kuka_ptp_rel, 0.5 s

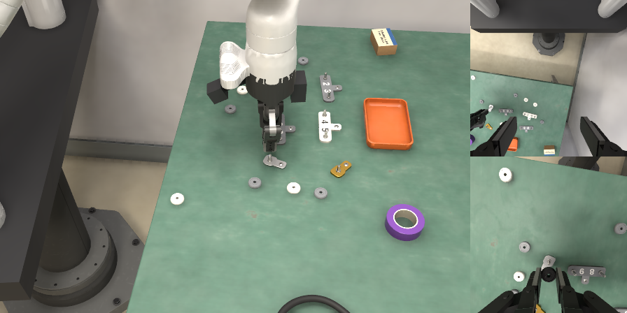R joints 34 49 65 79 -44 79 -149, 600 -310 72, 0 0 -100, 0 100 0, 21. L joints 39 31 0 41 0 108 141, 460 1 323, 0 0 -100, 0 100 0, 85. Camera 543 -953 730, 0 67 -74, 100 -3 -3

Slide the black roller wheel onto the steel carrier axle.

R: PTP_REL {A1 -0.25, A2 1.51, A3 -1.16, A4 1.51, A5 -1.26, A6 -2.51, A7 0.83}
R: GRIP(11.6)
